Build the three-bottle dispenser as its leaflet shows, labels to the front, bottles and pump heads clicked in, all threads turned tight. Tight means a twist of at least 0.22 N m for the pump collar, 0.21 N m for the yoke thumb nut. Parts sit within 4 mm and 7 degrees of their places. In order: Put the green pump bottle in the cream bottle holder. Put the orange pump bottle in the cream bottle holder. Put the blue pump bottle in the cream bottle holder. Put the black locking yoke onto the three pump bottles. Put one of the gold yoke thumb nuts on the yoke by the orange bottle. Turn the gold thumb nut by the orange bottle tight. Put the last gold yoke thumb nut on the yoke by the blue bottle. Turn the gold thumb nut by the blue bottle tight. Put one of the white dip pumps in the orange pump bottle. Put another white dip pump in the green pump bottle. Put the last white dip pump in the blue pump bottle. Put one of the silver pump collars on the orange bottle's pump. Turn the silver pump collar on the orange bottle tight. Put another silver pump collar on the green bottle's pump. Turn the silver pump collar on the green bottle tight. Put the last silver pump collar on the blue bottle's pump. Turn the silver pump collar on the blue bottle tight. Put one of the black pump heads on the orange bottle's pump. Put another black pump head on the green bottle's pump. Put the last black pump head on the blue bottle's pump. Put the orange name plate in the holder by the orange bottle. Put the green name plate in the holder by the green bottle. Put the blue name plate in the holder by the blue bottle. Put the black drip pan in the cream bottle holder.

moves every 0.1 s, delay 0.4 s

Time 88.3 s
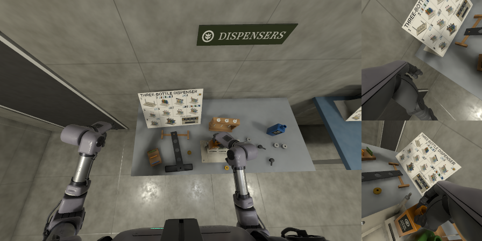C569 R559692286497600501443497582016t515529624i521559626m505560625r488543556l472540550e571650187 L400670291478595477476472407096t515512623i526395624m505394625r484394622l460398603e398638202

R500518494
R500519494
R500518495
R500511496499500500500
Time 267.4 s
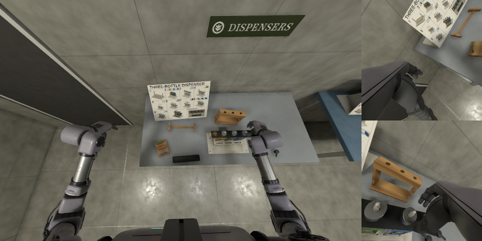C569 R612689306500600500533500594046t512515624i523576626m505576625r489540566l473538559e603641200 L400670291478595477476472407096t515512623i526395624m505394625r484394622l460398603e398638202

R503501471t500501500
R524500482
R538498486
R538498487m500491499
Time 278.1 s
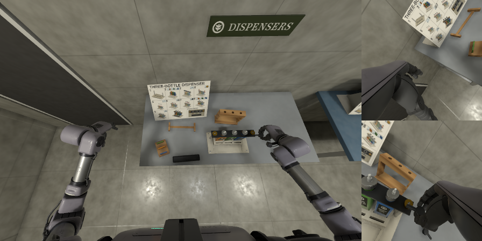C569 R628682296501600500512500599019t515530624i522564626m505564625r488541557l473539552e632612193 L400670291479595477476472407096t515512623i526395624m505394625r484394622l460398603e398638202

R444491507500455502500t504528489i499484494m500485493
R445496506500455501500
R445500506500455501500
R450503506500460501500t504530488i499483494m500484493
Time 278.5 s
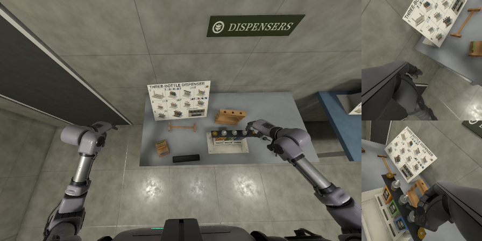C569 R603672298502600499445501583019t515530624i522564626m505564625r488543556l472540551e635607199 L400670291478595477476472407096t515512623i526395624m505394625r484394622l460398603e398638202

R466509505500473501500
R484514503499487501500t504531487
R495511501
hold
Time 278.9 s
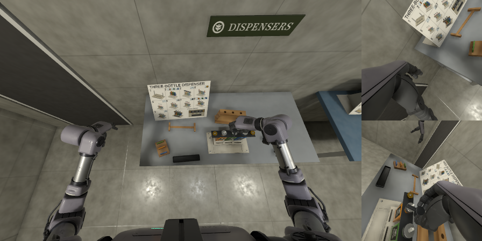C569 R583670300501600500408501540019t515530624i522564625m505564625r488543556l472540551e615633213 L400670291478595477476472407096t515512623i526395624m505394625r484394622l460398603e398638202

hold
hold
R500502500501499500500
R501505500
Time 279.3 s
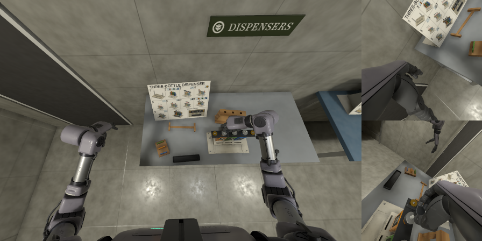C569 R573675301500600500401500516019t515530624i522564625m505564625r488543556l472540551e600642222 L400670291478595477476472407096t515512623i526395624m505394625r484394622l460398603e398638202

R501507500
R500506500
R500505500
R500505500
R500505500
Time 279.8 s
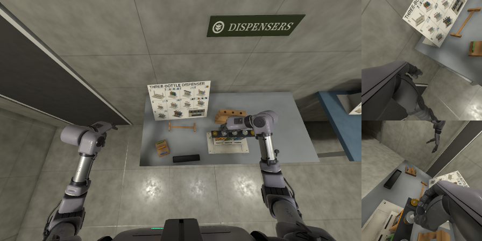C569 R574676301500600500401500515019t515530624i522564625m505564625r488543556l472540551e599642222 L400670291478595477476472407096t515512623i526395624m505394625r484394622l460398603e398638202

R500506499
R500508498
R500510497
R500510497
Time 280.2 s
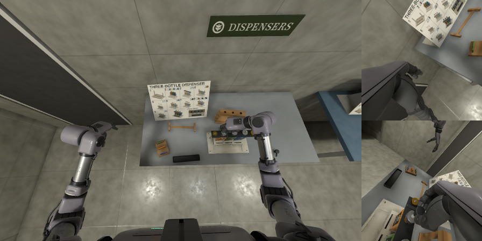C569 R573678301500600501401499515019t515530624i522564625m505564625r488543556l472540551e598643221 L400670291478595477476472407096t515512623i526395624m505394625r484394622l460398603e398638202

R500513496499500499500
R500516495t504532486m500484493
R500518494t504533486i499482494m500483493
R500516494t504535485i499482494m500483493
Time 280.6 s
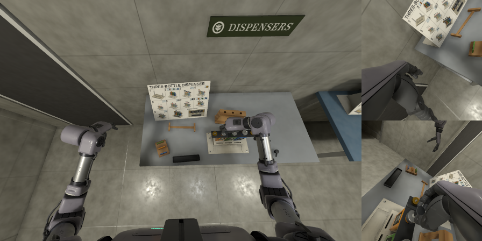C569 R573680301500600501401499515019t515530624i522564625m505564625r488543556l472540551e598643221 L400670291478595477476472407096t515512623i526395624m505394625r484394622l460398603e398638202

R500515494t505538483i498480493m500481492
R500509496t505539481i498480492
R501502498
R501500499
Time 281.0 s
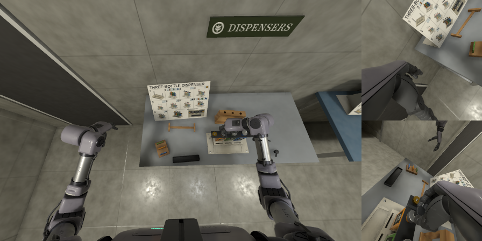C569 R573681301500600502401500515019t515529624i522563625m505563624r488543556l472540551e596644220 L400670291478595477476472407096t515512623i526395624m505394625r484394622l460398603e398638202

R501499500t506538482
R501498500t505537483i498480493
Rt505535484i498481493m500482491
Rt505533486i499482494m500482492
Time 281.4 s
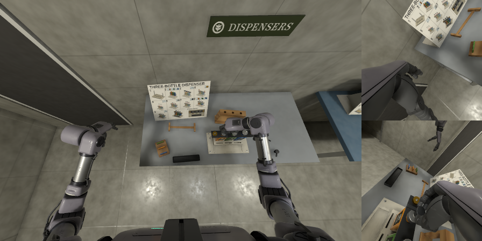C569 R573681301500600501401500515019t514530624i522563625m505564625r488543556l472540551e597643221 L400670291478595477476472407096t515512623i526395624m505394625r484394622l460398603e398638202

Rt504532487i499483494m500483492
Rt504531488m500484493
Rt504530488i499484494
R500500500t504529488
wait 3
Rt503525491i499487496m500487494
Rt501511497i500494498m500494498
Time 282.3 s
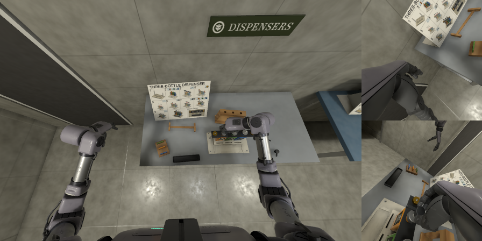C569 R573681301500600500401500515019t514529624i522564625m505564625r488543556l472540551e597643221 L400670291478595477476472407096t515512623i526395624m505394625r484394622l460398603e398638202

Rt500499500i500501500m500500501
Rm500501500
hold
Rt500500499i500501500m500501499
Rt500498500i500502500m500502500
Rt500494500i501506500m500506500r500499502l500499502
Ri501506500m500507500r500498506l500499504
Rt501497500i500503500m500504500r500497506l501498505
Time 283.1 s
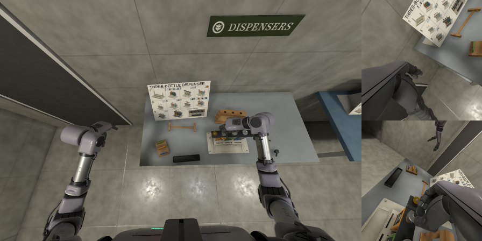C569 R573680301500600500401500515024t514527624i522566625m505566626r488543556l472540551e597643221 L400670291478595477476472407096t515512623i526395624m505394625r484394622l460398603e398638202

R500499500m500501500r500498507l500498505
R500491500t501497500i500503500m500502500r500499505l500499504
R502480500t500496500i500504500m500503500l500500503
R518480500500509500500
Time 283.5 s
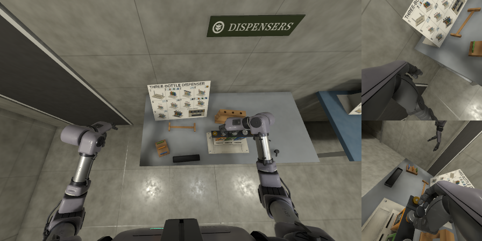C569 R573681301500600500401500515035t514522624i523572625m505572625r488542559l473539554e597643221 L400670291478595477476472407096t515512623i526395624m505394625r484394622l460398603e398638202

R538487500500522500500r500500501
R552496499500530501500
R558501499500534501500
R561506499500535500500
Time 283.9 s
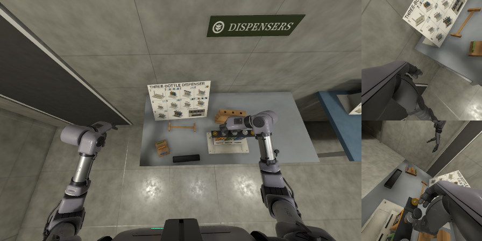C569 R574675301500600500401500516040t515519624i523575626m505575626r489540565l473538559e599642222 L400670291478595477476472407096t515512623i526395624m505394625r484394622l460398603e398638202

R561510499501535500500
R560514499501535500500
R559517499501534500500
R557521500501533500500
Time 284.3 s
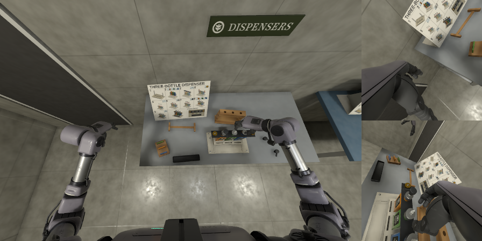C569 R597674301500600499418501557042t515518624i523575626m505575626r489540566l473538559e622626210 L400670291479595477476472407096t515512623i526395624m505394625r484394622l460398603e398637202

R557525499500533499500
R554528499500532499500
R554531499500532499500
R553533499500531499500
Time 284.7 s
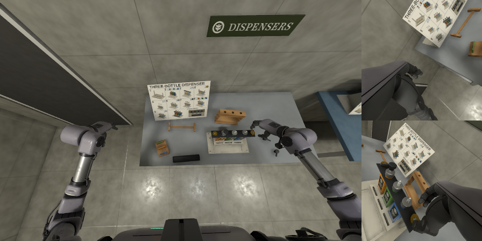C569 R622680301500600500456500590042t515518624i523575626m505575626r489540566l473538559e635608203 L400670291479595477476472407096t515512623i526395624m505394625r484394622l460398603e398638202

R552536499501530499500
R544541499501525499500
R531546498500518499500
R516542499499511499500
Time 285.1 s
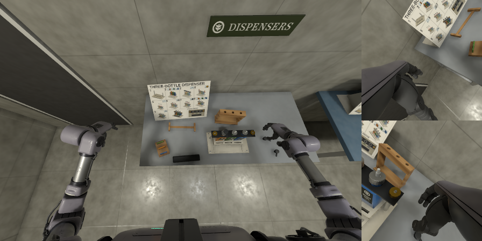C569 R642690301499600499496501600042t515518624i523575626m505575626r489540566l473538559e631614201 L400670291478595477476472407096t515512623i526395624m505394625r484394622l460398603e398638202

R505532499
R500519500
hold
R500502500500500499500
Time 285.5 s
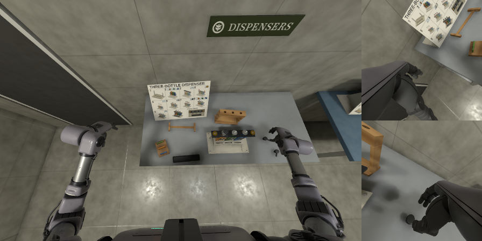C569 R661708300499600500533500594042t515518624i523575626m505575626r489540566l473538559e620628209 L400670291478595477476472407096t515512623i526395624m505394625r484394622l460398603e398638202

hold
hold
R500506500
R500515500
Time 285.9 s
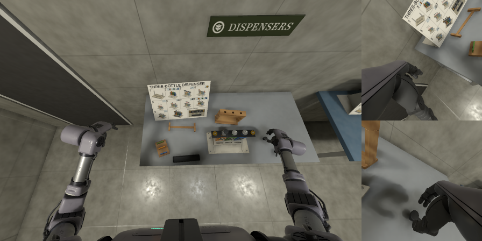C569 R662715300499600500535500594042t515518624i523575626m505575626r489540566l473538559e615632215 L400670291478595477476472407096t515512623i526395624m505394625r484394622l460398603e398638202

R499519500
R499517499t500501501i500499500m500498500
R501511499t500504501i500495500m500495500
Rt500508500i499492500m500492500
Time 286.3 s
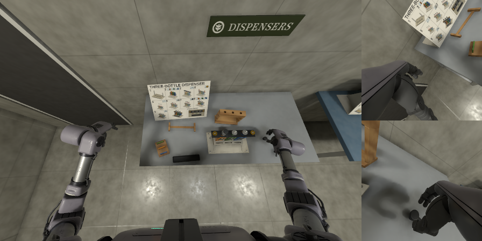C569 R662717300500600500535500594042t515518624i523575626m505575626r489540566l473538559e614633216 L400670291478595477476472407096t515512623i526395624m505394625r484394622l460398603e398638202

Rt500510500i499490500m500490500
Rt500511500i499492500m500494500
Rt500504500i499494500m500494500
Rt501505499i500497499m500497499
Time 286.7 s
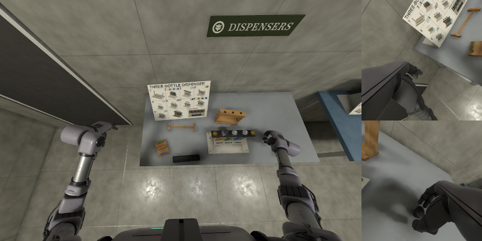C569 R662723300500600500535500594039t515519625i523574626m505573626r489540566l473538559e611634221 L400670291478595477476472407096t515512623i526395624m505394625r484394622l460398603e398638202

Rt502522492i499488496m500488495r500500498l500500499
R500499500t505538483i499481493m500483491r500500497l500500497
R500489500t505539481i498480492m500482490
R500476500t505539481i498478491m500480490r500500497
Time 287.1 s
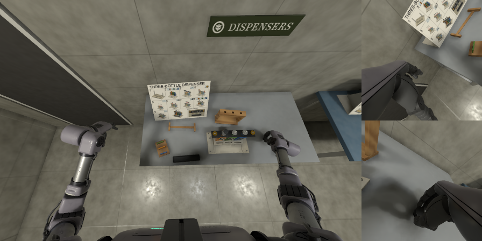C569 R662723300500600500535500594023t515527625i522565626m505565626r489540566l473538559e611634221 L400670291478595477476472407096t515512623i526395624m505394625r484394622l460398603e398638202

R497461499500501500500t504537482i498478492m500480491r500500497l500500498
R492448500500503500500t504536483i498479492m500481491l500500498
R480447501500508500500t504534485i498480493m500482492r500500497l500500498
R467451502500513501500t504531487i498481493m500483492l500501498
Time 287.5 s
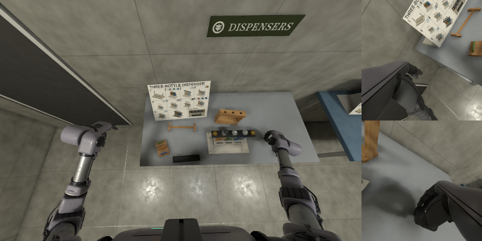C569 R662720300500600500535500594019t515530624i522564625m505564625r489540563l473538556e612634220 L400670291478595477476472407096t515512623i526395624m505394625r484394622l460398603e398638202

R456457501500517501500t504529488i499482494m500484493r500501497l500501498
R452460501500519500500t504528489i499483494l500501498
R450465502500520500500t503527490i499484495m500485494r500501498l500501498
R448468502500521501500t503526490m500486494r500501498
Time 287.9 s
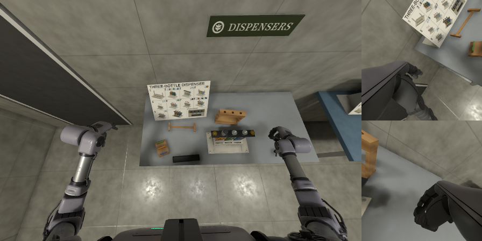C569 R656699300501600500542500591019t514530624i522564626m505564625r489540560l473538554e621627205 L400670291479595477476472407096t515512623i526395624m505394625r484394622l460398603e398638202

R446472502500523501500r500501499l500501499
R443475503500524501500i499485495r500502499
R440482503499524501500
R439487503499524500500t503527490i499484495m500485494
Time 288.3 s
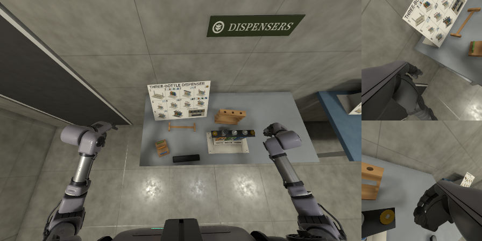C569 R636682301501600500566499575019t515530624i522564626m505564625r488541557l472539552e619628199 L400670291478595477476472407096t515512623i526395624m505394625r484394622l460398603e398638202

R439493503499524500500
R441498502499523501500
R457506502499516501500
R477513501499508500500
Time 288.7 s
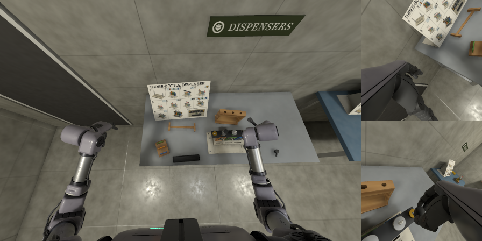C569 R615673301500600501586499551020t515530624i522564626m505564625r488543556l472540551e591647209 L400670291478595477476472407096t515512623i526395624m505394625r484394622l460398603e398638202

R492512500499503500500
Rt503526491i499485495m500487494
R500501501
Rt503525491i499486495
